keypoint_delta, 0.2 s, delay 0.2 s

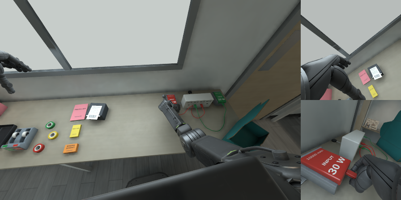R 183 734 491, -3 92 40, 100 0 9, 0, tips 10 42 87, 18 34 88, 5 38 50, -9 36 47, -19 35 43. L -404 232 264, 0 100 0, 21 0 -98, 81, tips 13 10 103, 18 -89 104, 3 -90 105, -11 -90 102, -24 -88 86. Base. Head -12 52. Camera 772, 0 79 61, 100 0 0

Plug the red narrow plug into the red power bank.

R495498507500499500500499500t510520481i505483479m500500503r500500499l501499500 L499500501500501499500501499 B500500500 E499500
